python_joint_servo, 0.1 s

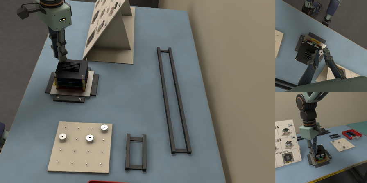R joints -42 7 -15 115 2 59 163, 377 183 99, 0 0 -100, -69 73 0, 17. Torso joints 225. Base. Camera 585 -499 675, 6 68 -73, 100 1 9
arm.servo_j([-0.726, 0.125, -0.255, 2.001, 0.032, 1.022, 2.842])
arm.gripper.move(0.017)
torso.move(0.225)
base.move(0.000, 0.000, 0.000)

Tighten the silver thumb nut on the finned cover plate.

arm.servo_j([-0.721, 0.124, -0.249, 2.002, 0.031, 1.022, 2.777])
arm.gripper.move(0.012)
